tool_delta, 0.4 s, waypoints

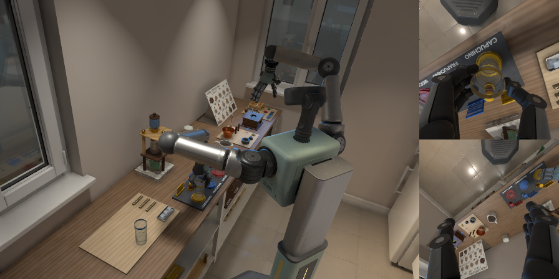R 369 637 1564, 0 100 0, -87 0 -50, 126, tips 0 -75 145, 23 74 147, 0 74 147, -23 74 147. L 40 1081 1298, 2 100 0, -87 1 -49, 51, tips 0 33 145, 23 -27 146, 0 -35 147, -23 -27 146. Base. Camera 1198, 5 52 85, 100 -9 0

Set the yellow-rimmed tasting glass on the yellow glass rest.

R500500499500500500500 L500500502500500500486t500486497i500503500m500515498r500504500 B500499500
